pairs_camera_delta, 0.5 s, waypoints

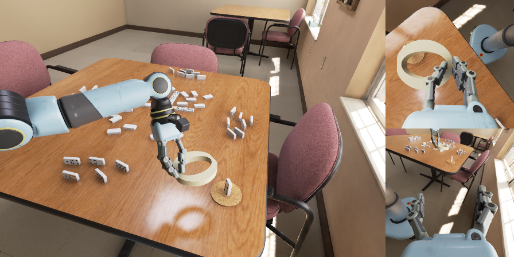R 154 419 106, -9 -32 94, 98 -21 2, 104. L -41 116 622, 22 96 16, -84 27 -47, 11. Camera 1345, 4 -82 -57

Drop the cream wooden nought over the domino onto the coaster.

R: position x=+0 y=+0 z=+0 | L: position x=+111 y=+24 z=+7 rotation rx=+2.2 ry=-26.4 rz=-19.3 grip=-11
